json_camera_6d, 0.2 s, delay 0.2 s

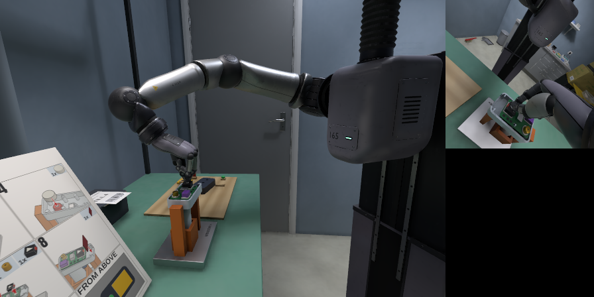R -82 67 496, 7 92 39, 99 0 -16, 0, tips 9 39 103, 15 42 105, 5 38 53, -8 36 47. Base. Camera 329, -4 -98 -21
{"arm": {"position": [-0.082, 0.067, 0.496], "rotation": [0.143, -0.393, 0.908, 0.988, -0.004, -0.157], "gripper": 0.000, "thumb": [0.009, 0.039, 0.103], "index": [0.015, 0.042, 0.105], "middle": [0.005, 0.038, 0.053], "ring": [-0.008, 0.036, 0.047]}, "base": [0.000, 0.000, 0.000]}

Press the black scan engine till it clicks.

{"arm": {"position": [-0.082, 0.071, 0.496], "rotation": [0.140, -0.394, 0.908, 0.988, -0.008, -0.156], "gripper": 0.000, "thumb": [0.015, 0.062, 0.091], "index": [0.018, 0.020, 0.092], "middle": [0.005, 0.038, 0.053], "ring": [-0.008, 0.036, 0.048]}, "base": [0.000, 0.000, 0.000]}
